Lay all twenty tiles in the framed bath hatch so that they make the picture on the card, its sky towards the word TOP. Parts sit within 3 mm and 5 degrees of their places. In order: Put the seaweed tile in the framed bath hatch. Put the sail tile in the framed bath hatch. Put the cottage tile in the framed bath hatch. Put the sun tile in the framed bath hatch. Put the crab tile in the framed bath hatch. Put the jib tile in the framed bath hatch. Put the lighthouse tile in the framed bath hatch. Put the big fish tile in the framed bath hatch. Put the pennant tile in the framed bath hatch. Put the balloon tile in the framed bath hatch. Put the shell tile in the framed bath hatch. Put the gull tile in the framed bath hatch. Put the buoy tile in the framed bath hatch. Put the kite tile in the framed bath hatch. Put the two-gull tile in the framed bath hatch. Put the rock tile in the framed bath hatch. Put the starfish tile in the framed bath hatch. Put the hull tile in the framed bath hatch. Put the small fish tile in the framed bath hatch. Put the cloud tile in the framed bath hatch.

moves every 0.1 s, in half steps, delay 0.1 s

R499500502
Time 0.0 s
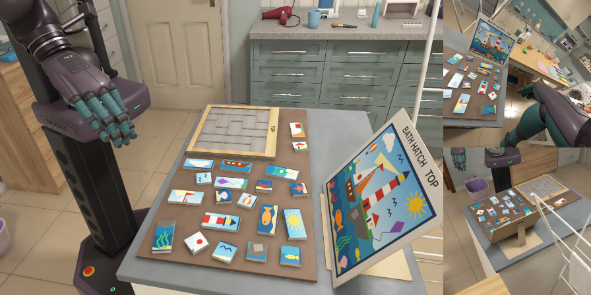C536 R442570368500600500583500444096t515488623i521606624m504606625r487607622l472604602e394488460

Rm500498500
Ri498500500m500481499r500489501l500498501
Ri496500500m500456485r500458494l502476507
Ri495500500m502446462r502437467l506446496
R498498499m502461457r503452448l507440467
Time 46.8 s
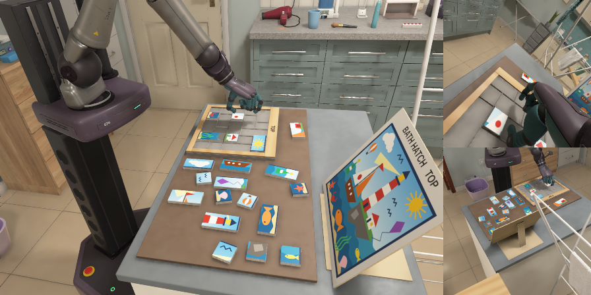C536 R514630480499600500599501485038t515511613i515583614m506544574r490540565l478539559e444506449

R663520434501492498500e570576465
R655526439499494497500e571586459
R640528443499494497500e566592456
R611528454e556584461
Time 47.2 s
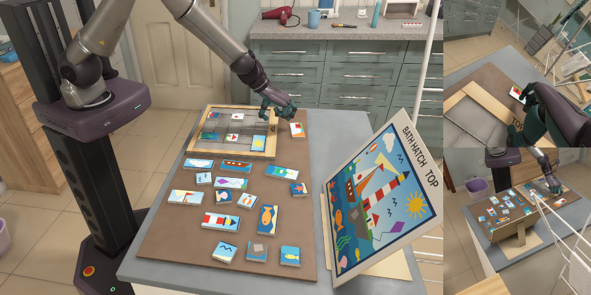C536 R543634469499600500599501490037t515511613i515583614m506543574r490540566l478539559e457521442

R580524467e542568470
R545516480500498500500e526544484
Re514524493
R507504497
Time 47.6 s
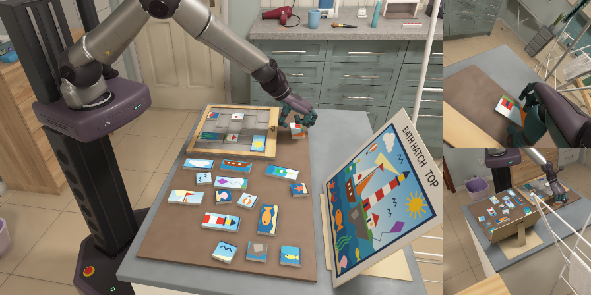C536 R553637465499600500600501491037t515511613i515583614m506544574r490540566l478539559e462529438

hold
hold
hold
R497488501t500498504i500504507
R497476501501502498500t500490510i500516512
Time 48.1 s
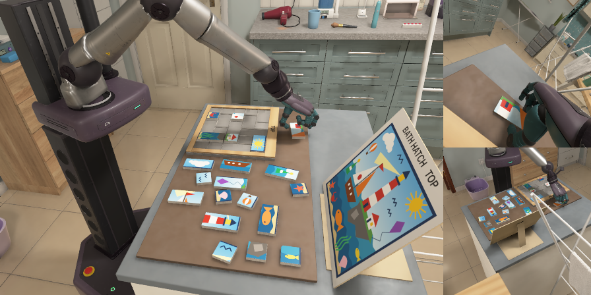C536 R554638465499600500600501492038t515511614i515584614m506544574r490540566l478539559e462530438

R497462501499514497500t495482509
R496456499501532498500t500486506
R497456501500560500500i501503499
R497462501500586500500t502497500
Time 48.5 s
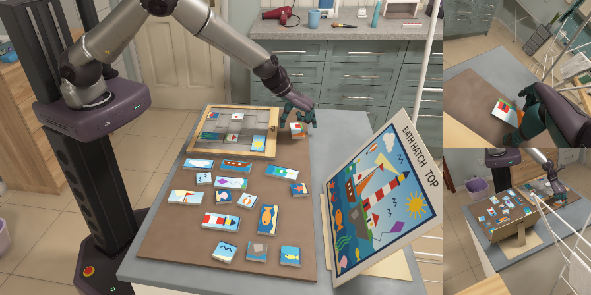C536 R553633465500600500598500482064t514493624i515600626m506543574r490540566l478539559e461526441

R499468502500608500500
R497476501498622499500
R497490501498630499500
R494504501497630501500
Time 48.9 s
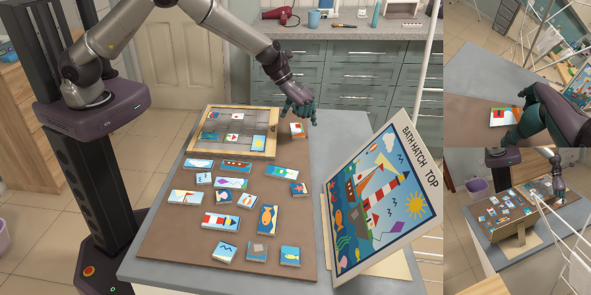C536 R554628465500600501573500431065t515491624i515598626m506543574r490540566l478539559e465527454

R493518503499626502500
R493524503499614502500
R493528503499592502500
R493526503499566502500
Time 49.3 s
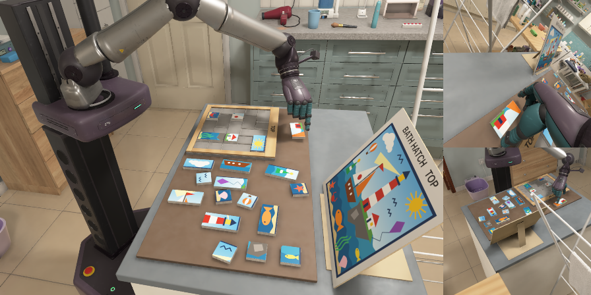C536 R554630465501600501515500401065t515491624i515598626m506543574r490540566l478539559e473541464

R493518503499540502500
hold
R496502499
hold
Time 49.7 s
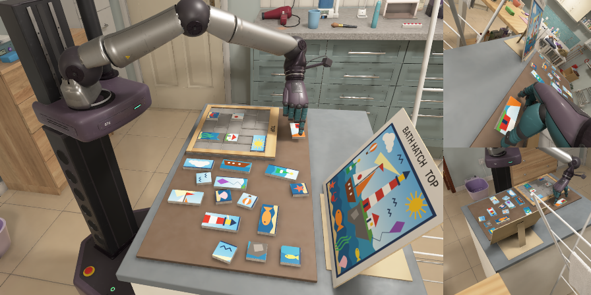C536 R553633465500600500492500400065t515491624i515598626m506543574r490540566l478539559e475548466

hold
hold
Re499500512
Re497496522
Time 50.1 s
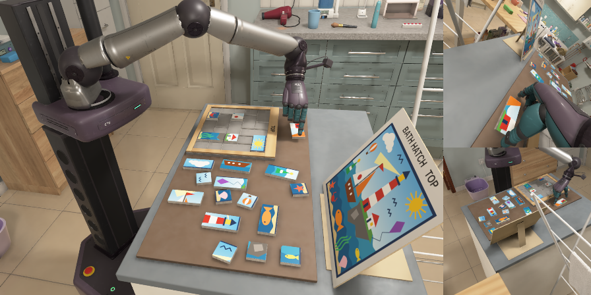C536 R553634465500600500491500400065t515491624i515598626m506543574r490540566l478539559e475548467

hold
R497502501t500506500i499499499e496498527
R497520501i499499499e500510522
R496532499501498498500t500505500i500501499
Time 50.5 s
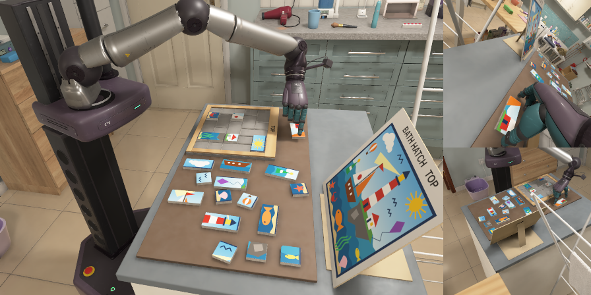C536 R553634465500600500491500400058t515496624i515594627m506543574r490540566l478539559e475547470

R497530498t500505500
R497518498t500506500i500504498
Rt500502500i500506498
Rt500508501i500498500m500500499r500500499l501500499
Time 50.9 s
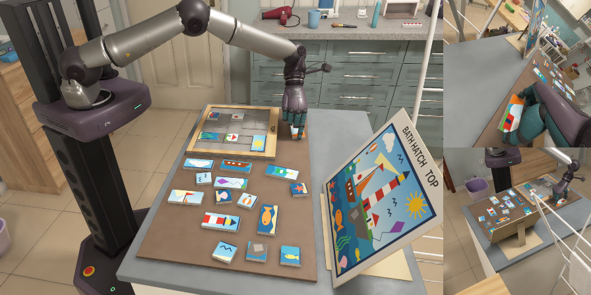C536 R553638465500600500492500400057t515498624i515596626m506543574r490540566l478539559e475548471

Rm500500497r500500497l501500498
Rt500510501i500495501l500500497
R496500499t501512501i501495501m500500497r500500497
R496496499t501513501i500494501m500500497r500500497l500500498
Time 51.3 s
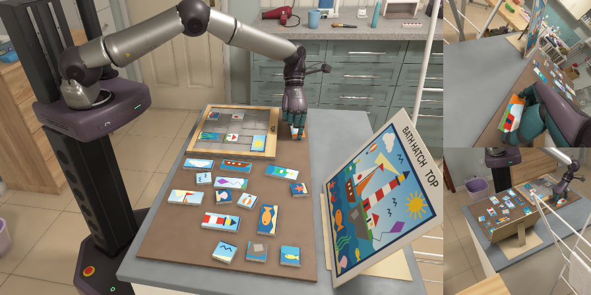C536 R553638465500600500492500400056t515498624i515595627m506544571r490540563l478540556e475548471

R496484499t501514501i500492501m500500497l501501498
R496470499500496500500t501515501i500491501m500500497r500501498l501501498
R490458500500484500500t500516501i500491501m500500497r500501498l500501498
R478456504500466500500i500497500m500501498
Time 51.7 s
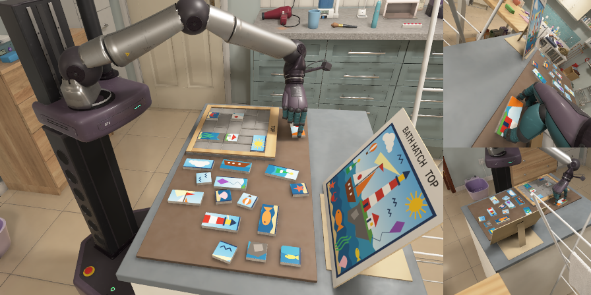C536 R553635465500600500494500400038t516511625i515583629m506544567r490541560l479541554e474545470

R462456503500438500500t500504500i500502499r500501498
R446460505498418499500t500490498i500515497m500500508r500499507l500498506
R453472505500432500500t500494492i500515497
Ri500513497
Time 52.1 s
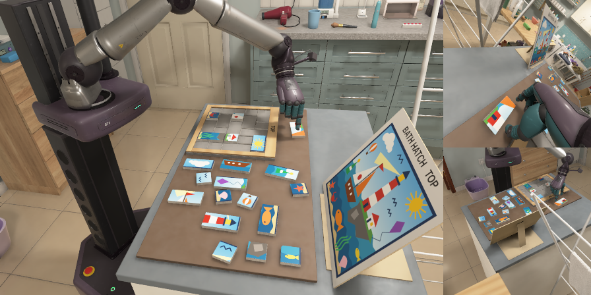C536 R547629466500600500530500405044t515508622i515590628m506544572r490540565l478539558e466528466

Rt500501494i500507498m500500502
Rt500505491i500505498
Rt500505491
Rt501506492i500509498
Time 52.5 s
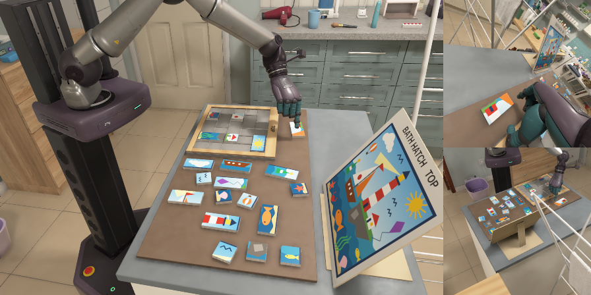C536 R546628466500600500537500407040t516513611i515593627m506544574r490540566l478539559e464526465

Rt501505496
hold
Rt501507499
hold
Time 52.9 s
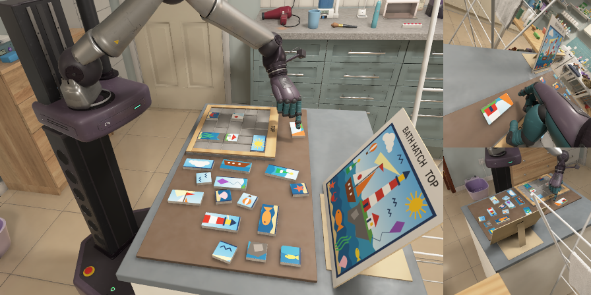C536 R546628466500600500537500407038t517519607i515601625m506544574r490540566l478539559e464526465

Rt500503500
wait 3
Rt500498499i500496501
Rt500501499i500490503m500500498r500501498l501501498
Rt500501500i500497500m500500501r499500500l501500500
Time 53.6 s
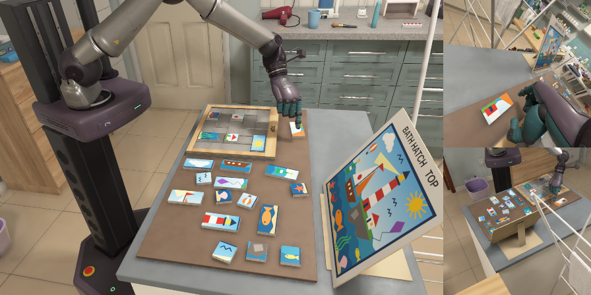C536 R546628466500600500536500407034t517522606i515597626m506544574r490540566l479539559e464526465

Rm500500501r500500501
Rm500500501r500500501l500500501
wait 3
Rt499495500i499506498
Rt500499500i500501500m500500499r500500499l500500499
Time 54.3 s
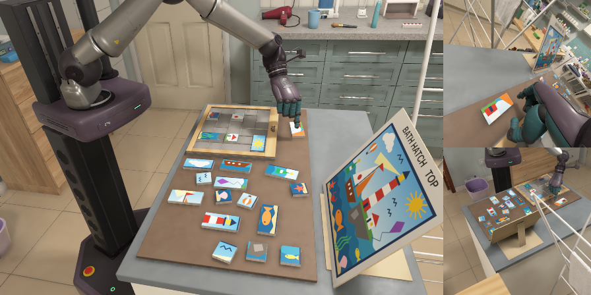C536 R546628466500600500536500407032t517522607i515593627m506544574r490540566l479539559e464526465

Rt500504499i500494501m500500497r500500497l500500497
Rt500508498i500489502m500500497l501500497
Rt500506498i500490501m500500497r500500497
Rm500500497r500500497l501501498
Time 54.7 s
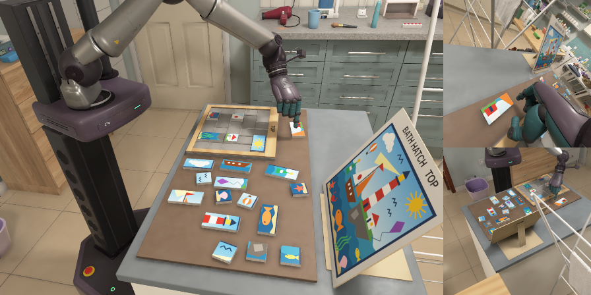C536 R546628466500600500536500407021t517527605i515583629m506544571r490540563l479539556e464526465

Rm500500497r500500497l500500498
Rm500500497r500500497l500500498
Rt500498502i499519496m500500505r500500505l500499505
Rt501500502
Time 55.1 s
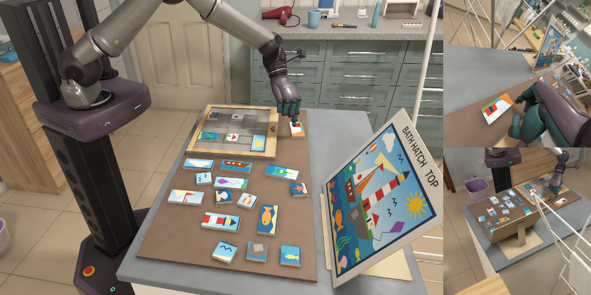C536 R546628466500600500536500407020t517528605i515581629m506543569r490540561l479539556e464526465

Rt501502502m500500505l500500504
Rt501503500
Rt500503500
Ri500505498
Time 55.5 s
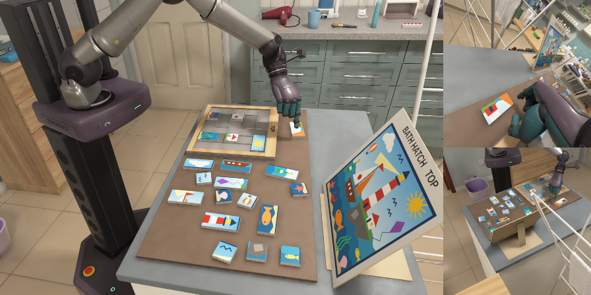C536 R546628466500600500536500407023t518530606i515592627m506543574r490540566l479539560e464526465

Ri500509498
Rt500501500i500509498
hold
Rt500498499i501500500
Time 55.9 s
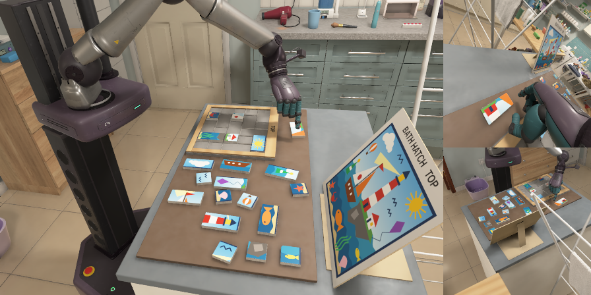C536 R546628466500600500536500407026t517531607i515600625m506543574r490540566l479539560e464526465

Rt500501498i500491502m500500498r500500498l500500499
Rt500501500i500496500m500500501r499500500l501500500
Ri500498499m500500501r500500501l500500501
Ri500500499m500500501r500500501l500500501
Ri500497499
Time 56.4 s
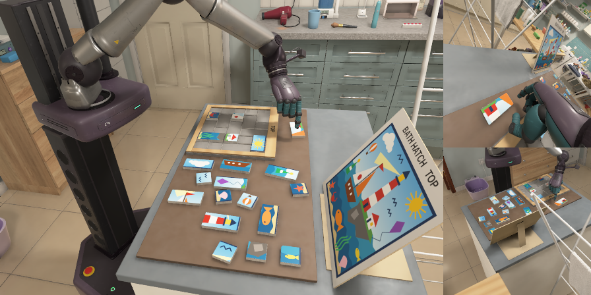C536 R546628466500600500536500407022t517532606i515595626m506543574r490540566l479539560e464526465

Ri500495500
Rt500497500i500495497
Rt500494500i500494493
Rt500494500i500495492
Rt500495500i500496492
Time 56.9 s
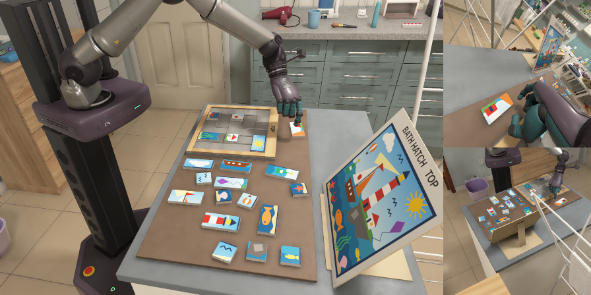C536 R546628466500600500536500407022t517527606i515585619m506543574r490540566l479539560e464526465

Rt499497500i500496492
Rt499497500i500496492
Rt499494500i501496494
Ri501495497
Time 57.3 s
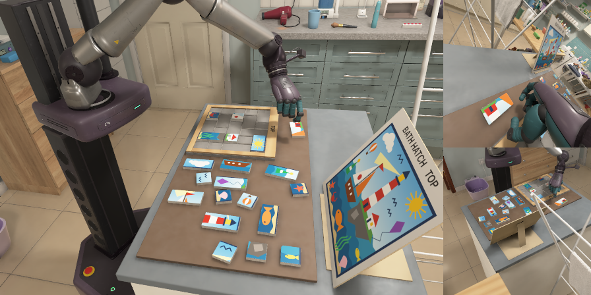C536 R546628466500600500536500407024t516522606i516579609m506543574r490540566l479539560e464526465

Ri501495499
Ri501495500
Ri500495500
Ri500495500
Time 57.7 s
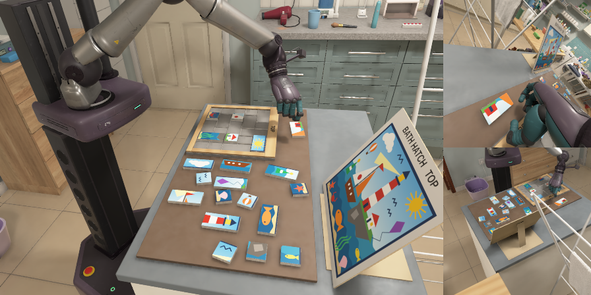C536 R546628466500600500536500407025t516519606i517573608m506543574r490540566l479539560e464526465

Ri500495500
Ri501495500
Ri501495500
Ri501495500
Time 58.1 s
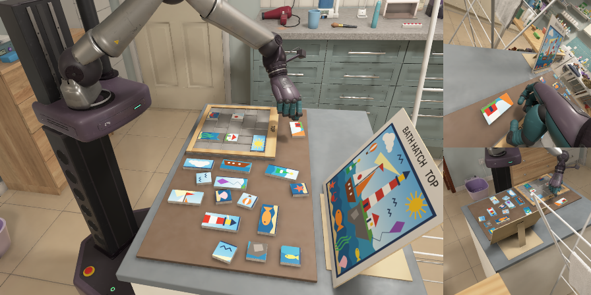C536 R546628466500600500536500407021t516519606i518566608m506543574r490540566l479539560e464526465

Ri500495500
Ri500495500
Ri500495500
Ri501495500
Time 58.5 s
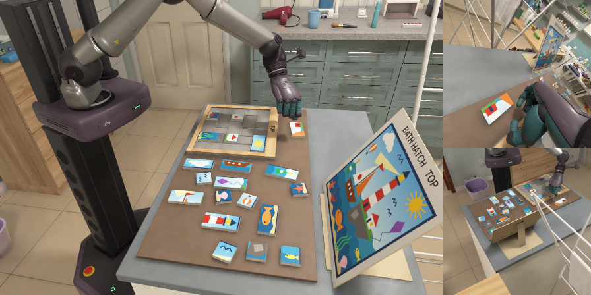C536 R546628466500600500536500407018t516518606i518560608m506543574r490540566l479539560e464526465

Ri501495500
Ri501495500
Ri500495500
Rt500501500i500499499
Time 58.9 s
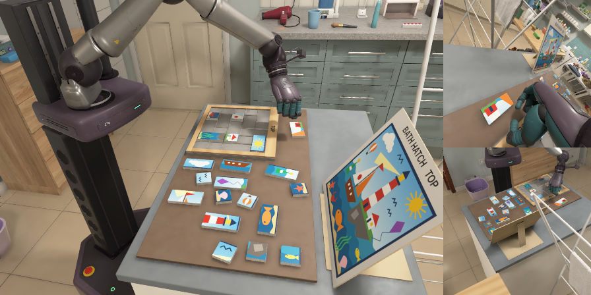C536 R546628466500600500536500407016t516518606i519555608m506543574r490540566l479539560e464526465

Rt500505499i500496497m500500498r500500499l500500498
Rt500504500i500498500m500501500r499500500l501500500
Rt501505500i500498501m500500501r500500501
Rt501504500m500500501r500500501l500500501
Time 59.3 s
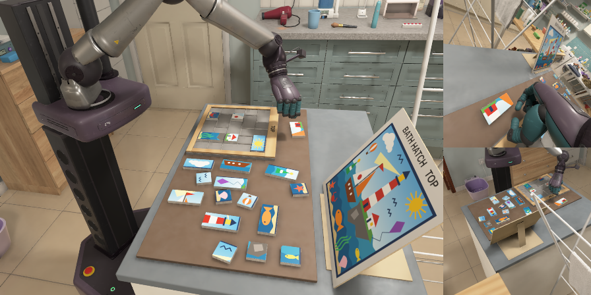C536 R546628466500600500536500407009t516523606i519552608m506544574r490540566l479539560e464526465

Rt501505500
Rt501505500
Rt500505500
Rt500505500
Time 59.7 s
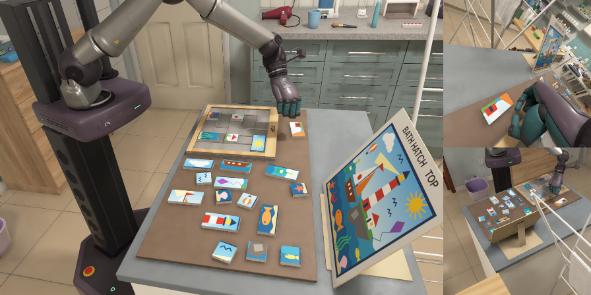C536 R546628466500600500536500407002t518530606i519551608m507543574r490540566l478539560e464526465

Rt500505500
R497496501t500496500i498515500
R498492499t499484501i497523500
R500488500500504500500t498483509i496529512
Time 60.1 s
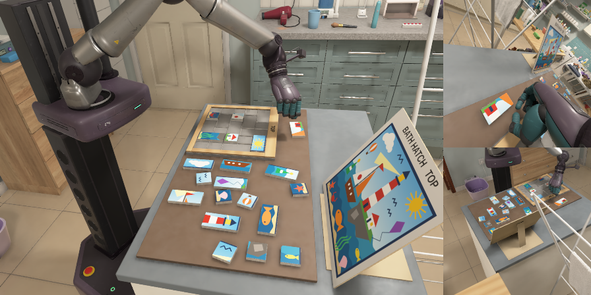C536 R546628466500600500537500407013t517527607i517565608m507543574r490540566l478539560e464526465

R500490500500506500500t498478516i496533517
R502494501500508500500t499474515i499525513
R504498501500510500500t502478508i501513504
R504498501498510499500t499488501i501505500
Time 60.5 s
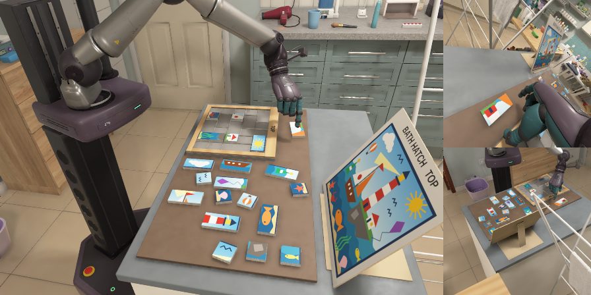C536 R546627466500600500533500406061t516495625i514600625m506543574r490540566l478539560e465527465

R504498501498512499500t499496499
R504498501500512500500
R503498499500512500500
R503498499500512500500
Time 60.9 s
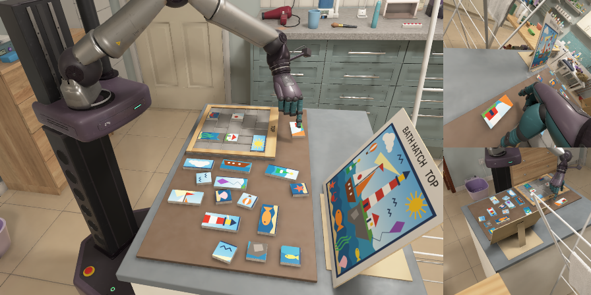C536 R547627467500600500527500404066t515492624i515602625m506543574r490540566l478539560e466529466

R503498499500510500500
R504498501500510500500
R506498499500512500500
R504498501500512500500
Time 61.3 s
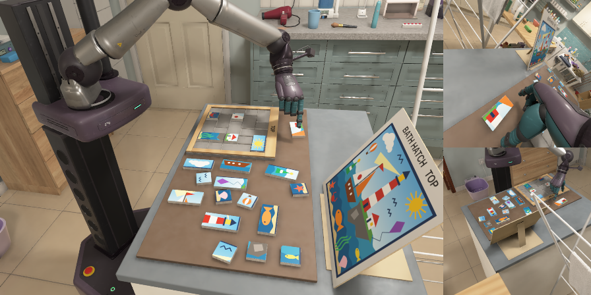C536 R548627467500600500521500402066t515492624i515602625m506543574r490540566l478539560e468531467

R503498499500512500500
R503498499500512500500
R503498499500512500500
R506498499500512500500
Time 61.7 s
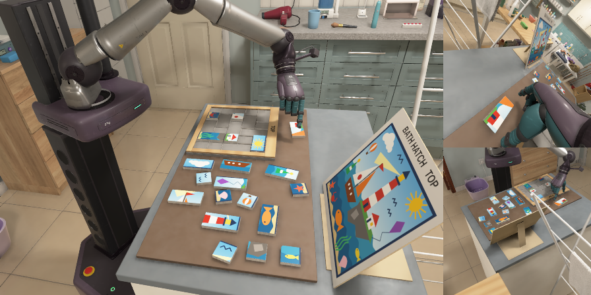C536 R549627467500600500514500401066t515492624i515602625m506543574r490540566l478539560e469533467

R504498501501510498500
R504498501501510498500
R504498501500510500500
R504498501500512500500
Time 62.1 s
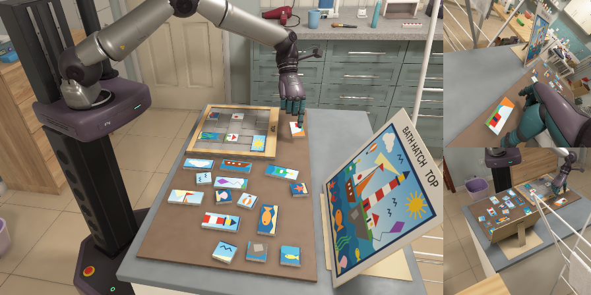C536 R550627467500600500509500400066t515492624i515602625m506543574r490540566l478539560e470535468

R504498501500512500500
R504498501500512500500
R503498499500512500500
R503502499500512500500
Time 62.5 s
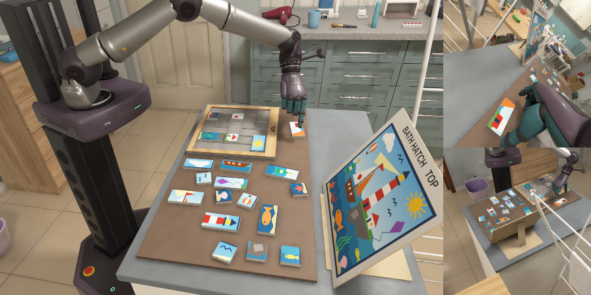C536 R552627467500600500502500400066t515492624i515602625m506543574r490540566l478539560e472539469

R504508498500512500500
R503518499500510500500
R503524499498510499500
R503526499498510499500
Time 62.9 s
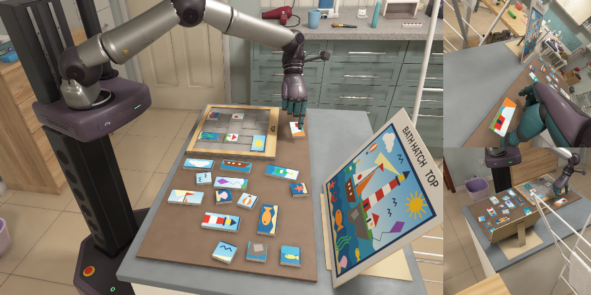C536 R553629467500600500496500400066t515492624i515602625m506543574r490540566l478539560e473543470

R503526499
R500522500
R498514499500502500500
hold
